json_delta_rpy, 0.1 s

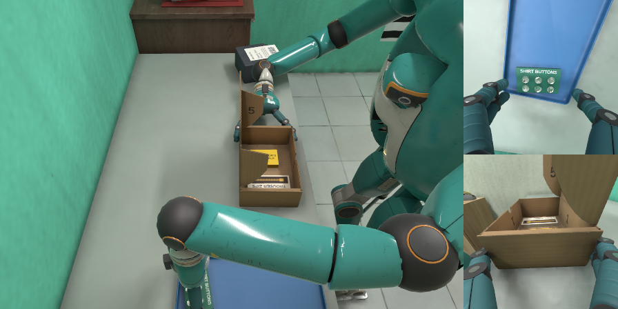R 407 -55 835, 3 96 -26, 100 -3 1, 126, tips 0 -81 142, 12 81 142, -12 80 142. L 581 359 858, 1 1 -100, -18 98 0, 101, tips 0 59 146, 12 -59 147, -12 -59 147. Base. Camera 514 585 1500, -1 -65 -76, -100 2 0

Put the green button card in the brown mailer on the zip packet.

{"left": {"position": {"x": 0.0, "y": 0.0, "z": -1.5}, "grip": 0.81}}
